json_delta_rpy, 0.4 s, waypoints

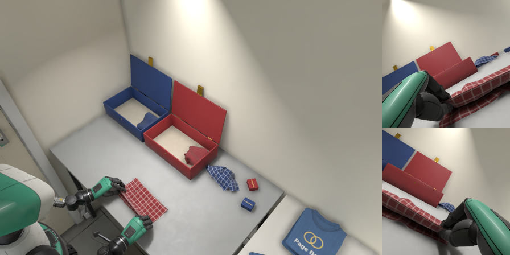R 425 -57 26, 70 13 -70, 71 -7 70, 0, tips 14 41 125, 22 49 125, 4 47 126, -13 47 122, -27 49 109. L 453 128 28, 68 -28 -68, -69 7 -72, 0, tips 13 -40 124, 20 -49 125, 4 -48 126, -12 -47 122, -28 -49 110. Base. Camera 135 -602 1205, 50 47 -73, 67 -74 -1

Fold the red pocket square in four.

{"right": {"position": {"x": -2.3, "y": -0.5, "z": 0.1}, "thumb": {"thumb_x": 3.4, "thumb_y": 23.0, "thumb_z": -9.3}, "index": {"index_x": -2.5, "index_y": -12.1, "index_z": -4.3}, "middle": {"middle_x": 0.6, "middle_y": -6.8, "middle_z": -3.6}, "ring": {"ring_x": 0.0, "ring_y": 0.8, "ring_z": 0.0}, "little": {"little_x": -0.4, "little_y": 0.3, "little_z": 0.0}}, "left": {"position": {"x": -7.5, "y": 1.6, "z": 1.4}, "thumb": {"thumb_x": 3.9, "thumb_y": -21.9, "thumb_z": -9.2}, "index": {"index_x": -0.9, "index_y": 10.4, "index_z": -4.4}, "middle": {"middle_x": 0.4, "middle_y": 6.9, "middle_z": -3.8}, "ring": {"ring_x": 0.0, "ring_y": -0.7, "ring_z": 0.0}}, "base": {"forward": 0.1, "left": -0.1, "turn_left": 0.0}}
